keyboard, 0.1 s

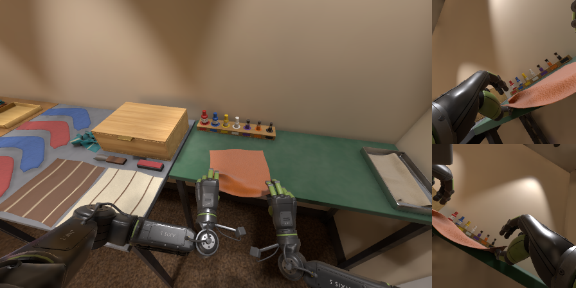R 189 532 350, -4 30 95, -2 -95 30, 34, tips 15 21 124, 24 70 125, 6 70 125, -10 40 66, -22 39 59. L -9 537 395, 2 48 88, -2 88 -48, 33, tips 15 -22 124, 24 -70 125, 6 -70 125, -10 -40 66, -22 -39 60. Base. Head 10 42. Camera 567, 0 67 74, 100 0 0

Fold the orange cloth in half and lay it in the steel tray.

R> x7 thumb 0 1 0 index 0 -1 0 middle 0 -2 0 L> x7 thumb 0 -1 0 index 0 1 0 middle 0 2 0
